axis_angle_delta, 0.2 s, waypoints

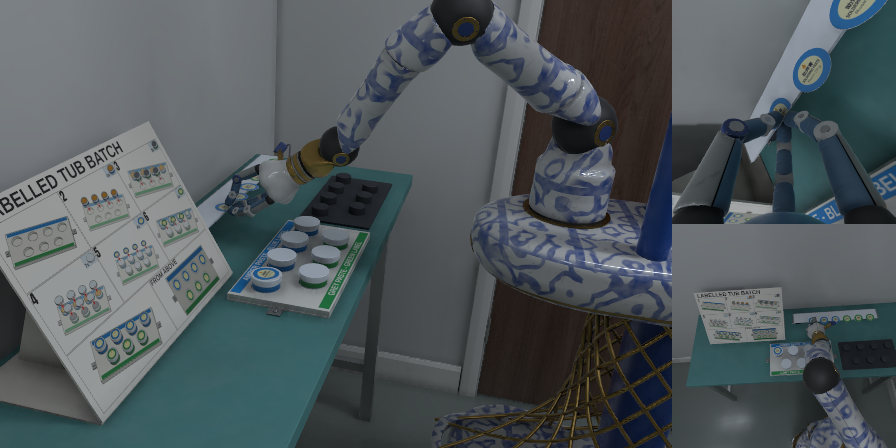R 694 59 67, 81 -5 -59, -59 4 -81, 2, tips 0 -11 147, 7 4 148, -7 4 148. Base. Camera 308 1246 578, 14 -91 -40, -98 -18 6

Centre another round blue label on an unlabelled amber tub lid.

position: 0.0 0.0 1.1; rotation: 0.42 0.87 0.27 0.1; gripper: 1.4; thumb: 0.0 2.3 -1.5; index: -2.7 -1.5 -2.5; middle: 2.6 -1.5 -2.4
base: 0.0 0.0 0.0
